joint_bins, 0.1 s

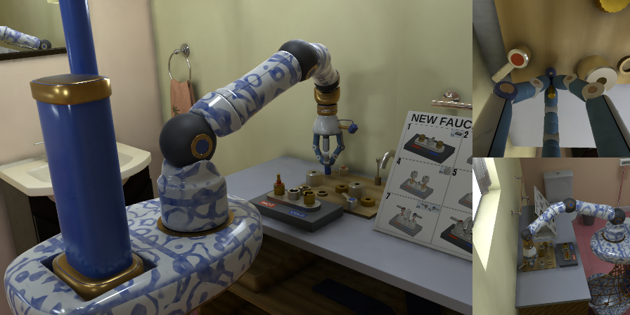R joints 8 65 40 59 -38 68 -123, 662 109 63, 0 0 -100, -87 49 0, 6, tips 0 -11 146, 9 6 147, -11 6 146. Torso joints 588. Base. Camera -497 -747 539, 64 70 -30, 72 -69 -7

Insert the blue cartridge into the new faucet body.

134 116 127 144 132 124 143 15 128 128 128 128 128 128 128 128 128 128 128 128 128
